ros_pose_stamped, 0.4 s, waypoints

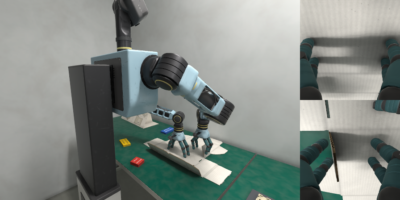R 507 -108 859, 0 0 -100, -2 100 0, 67, tips 19 -42 132, 19 41 133, -19 41 133, -19 -39 132. L 416 2 835, 0 0 -100, -1 100 0, 112, tips 19 65 132, 19 -66 131, -19 -66 131, -19 66 131. Base. Camera -298 -567 1337, 64 75 -19, 76 -65 -2
right_pose: {position: {x: 0.5066, y: -0.1076, z: 0.8592}, orientation: {x: -0.009, y: 1.000, z: 0.002, w: 0.000}}
right_gripper: {position: 0.0673}
right_thumb: {thumb_x: 0.0186, thumb_y: -0.0423, thumb_z: 0.1319}
right_index: {index_x: 0.0186, index_y: 0.0412, index_z: 0.1327}
right_middle: {middle_x: -0.0186, middle_y: 0.0409, middle_z: 0.1327}
right_ring: {ring_x: -0.0186, ring_y: -0.0386, ring_z: 0.1318}
left_pose: {position: {x: 0.4160, y: 0.0018, z: 0.8345}, orientation: {x: -0.005, y: 1.000, z: 0.001, w: 0.002}}
left_gripper: {position: 0.1117}
left_thumb: {thumb_x: 0.0186, thumb_y: 0.0655, thumb_z: 0.1317}
left_index: {index_x: 0.0186, index_y: -0.0657, index_z: 0.1314}
left_middle: {middle_x: -0.0186, middle_y: -0.0656, middle_z: 0.1311}
left_ring: {ring_x: -0.0186, ring_y: 0.0657, ring_z: 0.1314}
base: {forward: 0.0000, left: 0.0000, turn_left: 0.000}

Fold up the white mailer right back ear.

right_pose: {position: {x: 0.5190, y: -0.1179, z: 0.8657}, orientation: {x: -0.009, y: 1.000, z: -0.001, w: -0.001}}
right_gripper: {position: 0.0283}
right_thumb: {thumb_x: 0.0186, thumb_y: -0.0214, thumb_z: 0.1292}
right_index: {index_x: 0.0186, index_y: 0.0180, index_z: 0.1280}
right_middle: {middle_x: -0.0186, middle_y: 0.0178, middle_z: 0.1280}
right_ring: {ring_x: -0.0186, ring_y: -0.0147, ring_z: 0.1273}
left_pose: {position: {x: 0.4153, y: 0.0032, z: 0.8227}, orientation: {x: -0.006, y: 1.000, z: 0.000, w: 0.001}}
left_gripper: {position: 0.0995}
left_thumb: {thumb_x: 0.0186, thumb_y: 0.0606, thumb_z: 0.1326}
left_index: {index_x: 0.0186, index_y: -0.0616, index_z: 0.1330}
left_middle: {middle_x: -0.0186, middle_y: -0.0626, middle_z: 0.1322}
left_ring: {ring_x: -0.0186, ring_y: 0.0599, ring_z: 0.1336}
base: {forward: 0.0001, left: 0.0001, turn_left: 0.000}
